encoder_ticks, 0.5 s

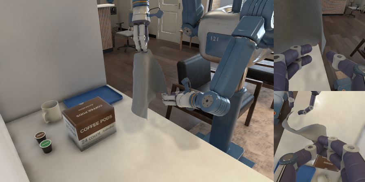R joints 156 -10 76 25 -67 -30, 674 -90 386, 17 25 -95, 86 43 27, 0, tips 0 -1 142, 12 5 146, -12 3 145. L joints 122 -3 87 73 -79 -58, 592 -12 177, -19 -92 -34, -98 21 0, 25, tips 0 21 143, 12 -21 145, -12 -22 145. Torso joints 833. Camera 1153 421 595, -57 -66 -49, -75 66 -3
3828,1932,2909,2329,1287,1705,0,0,-1,142,12,5,146,-12,3,145,3440,2010,3038,2877,1149,1385,25,0,21,143,12,-21,145,-12,-22,145,833

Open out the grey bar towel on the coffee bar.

3828,1933,2909,2329,1288,1707,0,0,13,133,12,-11,138,-12,-9,138,3447,1953,3020,2894,1126,1404,33,0,26,145,12,-25,146,-12,-25,146,833
